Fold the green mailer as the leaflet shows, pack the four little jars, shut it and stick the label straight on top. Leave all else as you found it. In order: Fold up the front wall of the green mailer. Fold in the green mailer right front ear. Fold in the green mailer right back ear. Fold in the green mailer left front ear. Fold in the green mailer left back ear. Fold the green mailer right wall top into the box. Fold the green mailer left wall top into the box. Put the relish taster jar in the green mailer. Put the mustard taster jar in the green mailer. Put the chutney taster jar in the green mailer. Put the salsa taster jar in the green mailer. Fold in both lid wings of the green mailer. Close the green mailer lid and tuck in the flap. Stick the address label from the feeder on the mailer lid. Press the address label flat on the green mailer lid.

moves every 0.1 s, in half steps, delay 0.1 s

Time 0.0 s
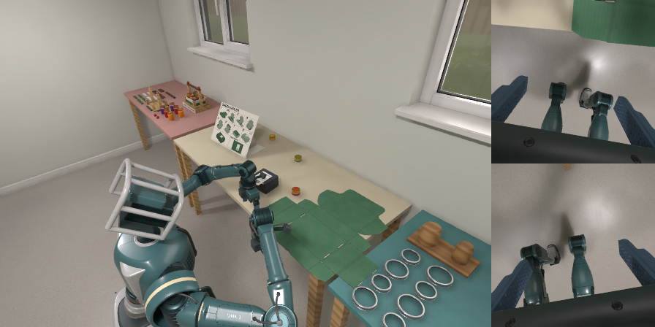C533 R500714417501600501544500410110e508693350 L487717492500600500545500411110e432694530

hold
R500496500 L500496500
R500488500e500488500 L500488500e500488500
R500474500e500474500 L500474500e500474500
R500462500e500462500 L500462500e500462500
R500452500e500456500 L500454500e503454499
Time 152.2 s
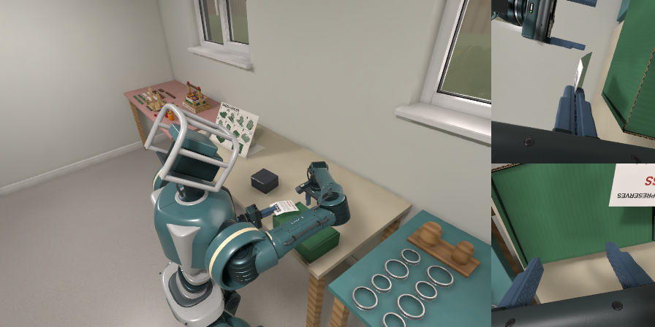C533 R559715481500600500446500584080e553645407 L516715486593490536509600504000e413710518

L563514438496484507500e679484477
L587518435495478509500e681490437
L602522442495474511500e651500411
L587518458495478511500e599504418
L546508479496488507500e546502454
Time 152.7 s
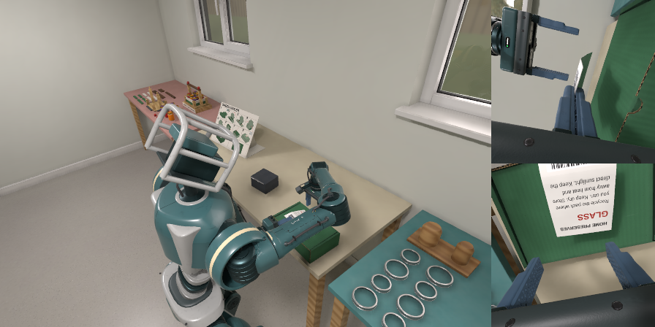C533 R559715481500600500446500584080e553646407 L534719472587497550503600502000e454707510

hold
hold
L498502499
hold
hold
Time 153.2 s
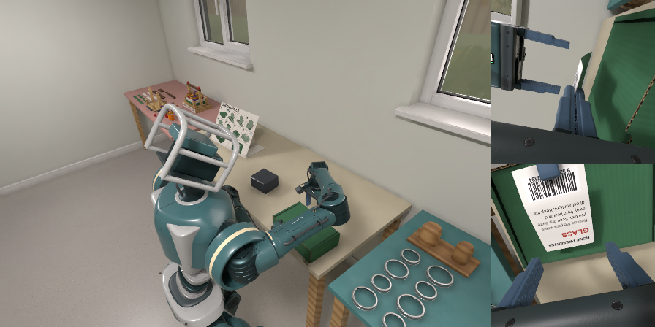C533 R559715481500600500446500584080e553645407 L540720469584500554500600500000e460707504

L500502500
hold
hold
hold
R500516500500500500488 L506514508
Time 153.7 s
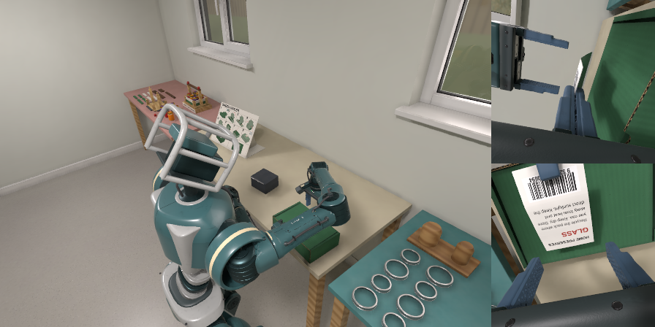C533 R559715481500600500446500584080e553645407 L540721469584500554500600500000e460707504

R500534500500502500475 L512530514499500502500
R498544499 L510534516496498507500
R497542501500500500462 L505528510491498514500
R498542499500500500500 L499524502488500519500
R500540500500500500460 L496520499488500519500e500496506
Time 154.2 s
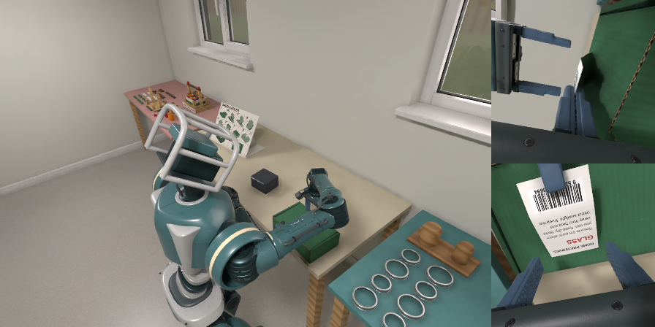C533 R559724481500600500446500584077e553650408 L542727472583508555493600496000e459708504

R500538500500500500467 L497512497491500514500
R500536500500500500473 L498504499496500505500
R500534500
R500530500 L500500500500500500513
R500518500
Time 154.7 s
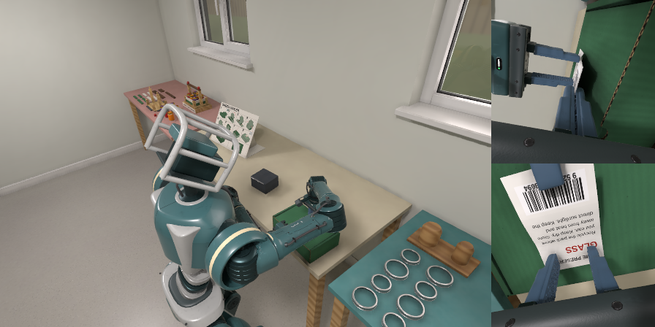C533 R559733481500600500446500584036e553655410 L541730471582517554485598491000e459708505

hold
hold
hold
hold
hold
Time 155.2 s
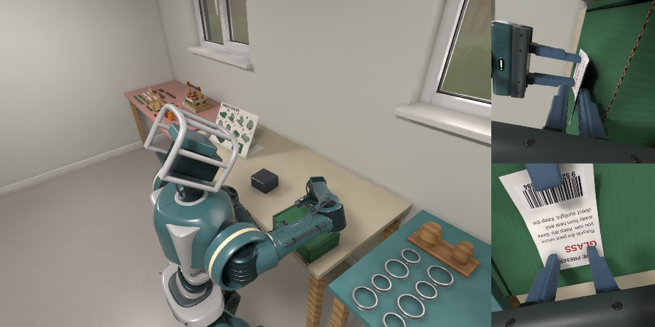C533 R559733481500600500446500584036e553656410 L541729471582517554485598491013e459708504

hold
L503500503
hold
hold
hold
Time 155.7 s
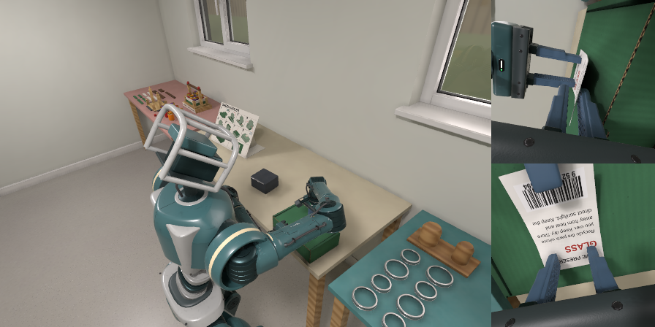C533 R559733481500600500446500584036e553656410 L541729471582517554485598491013e459708505

L489498495
L479494487e502498501
R501512498 L472494483e506496502
R501508498 L469490486500500500527e503494505
R501498498 L448484511e483490528
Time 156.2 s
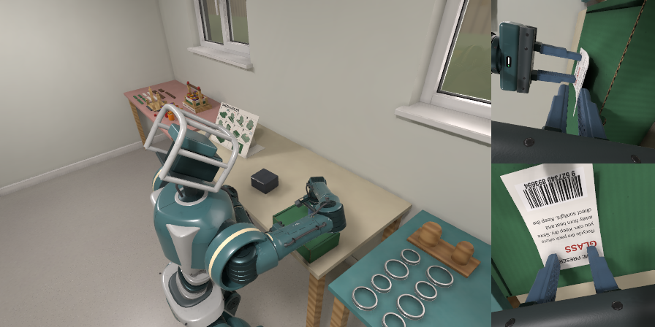C533 R559733481500600500446500584036e553656410 L536728468582517554485598491014e459707505

R497484497 L430476537e465482552
R484476491 L447482534e472486542
R470476482 L479492514
R462494473
R460510473
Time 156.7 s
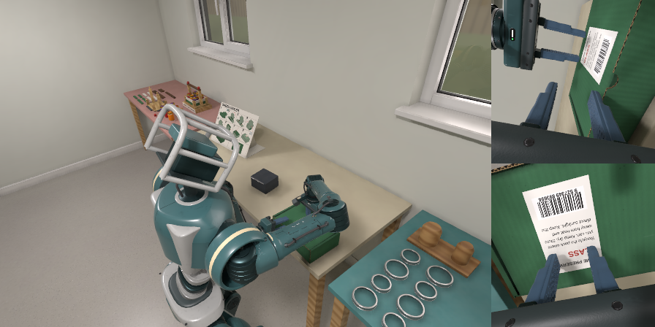C533 R555729478500600500446500584036e554653407 L526724473582518554485598491040e454705512

R472522483
R488526492
R497522497
R500512500
R500498500
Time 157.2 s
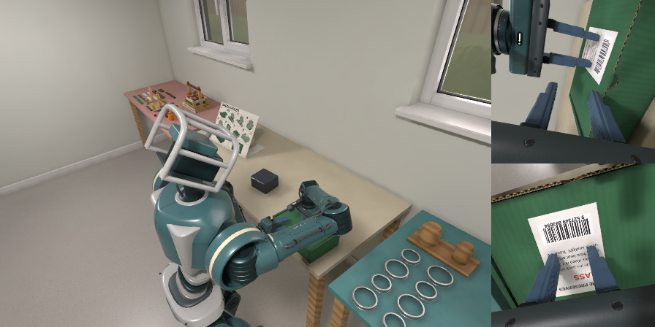C533 R550734475500600500446500584036e555653405 L526724473582517554485598491040e454705512

R498484499
R486476491
R474476483
R464494476
R462510475
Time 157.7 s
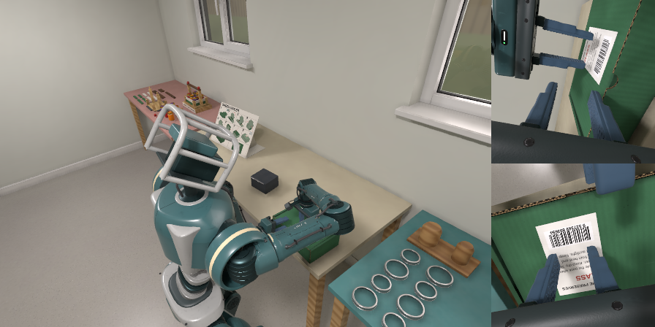C533 R546730473500600500446500584036e556651403 L526724473582517554485598491040e454705512

R472522481
R486526491
R494522498
R500514500
R502510501
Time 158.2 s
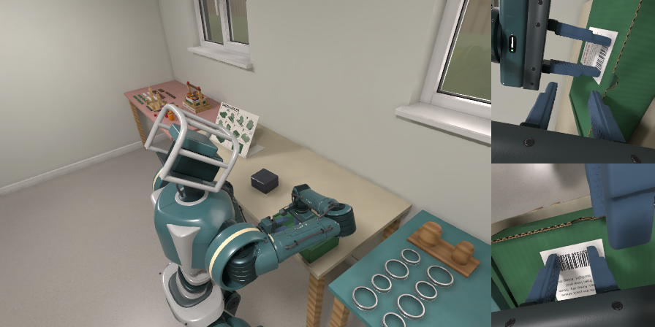C533 R541734470500600500446500584036e557652402 L526724473582517554485598491040e455705512

hold
hold
R503464503500500500504 L488472511500500500510e507476519
R510416507500500500532 L473442521500500500520e513452538
R528388519 L464428527e513440544
R542394526500500500540 L465428525500500500517e511442539
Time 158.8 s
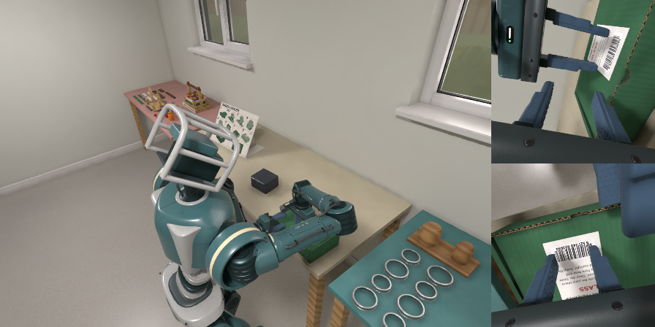C533 R542726471500600500447500584045e557647400 L523718475582517554485598491053e456700516

R556402534500500500540 L468428528e509440538
R556412536500500500537 L471434526e504444535
R536444524 L480458517e502464521
hold
R502500501
